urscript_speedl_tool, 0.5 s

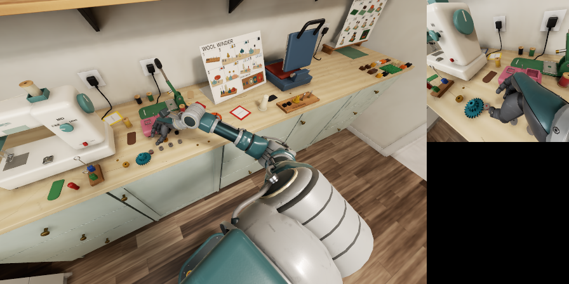R -246 503 399, -55 74 -39, -58 -1 81, 22, tips 15 21 124, 15 72 126, 6 44 74, -10 40 66, -21 39 60. Base. Camera 574, 0 80 60, 100 0 0

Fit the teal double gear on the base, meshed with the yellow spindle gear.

speedl(in_tool([-0.002, 0.000, -0.002, 0.00, 0.00, 0.00]), a=5)
rq_move(198)
set_thumb([0.000, 0.000, 0.000])
set_index([0.000, 0.000, 0.000])
set_middle([0.000, 0.000, 0.000])
set_ring([0.000, 0.000, 0.000])
set_little([0.000, 0.000, 0.000])
set_base([-0.001, 0.005, 0.020])
